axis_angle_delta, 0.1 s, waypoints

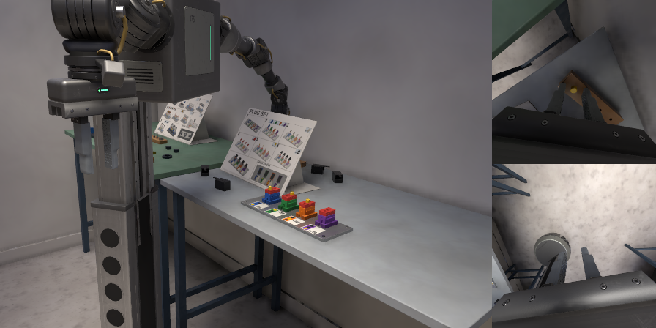R 202 -595 342, 0 1 -100, -44 -90 0, 28. L 214 790 43, 0 0 -100, 99 16 0, 32. Base. Camera 557 -1112 503, -24 93 -26, 97 26 2

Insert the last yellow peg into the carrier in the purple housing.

right position: 0.0 0.0 0.0; rotation: -0.01 -0.12 0.99 0.5
left position: 0.0 0.0 -0.7; gripper: 0.0
base: 0.0 0.0 0.0
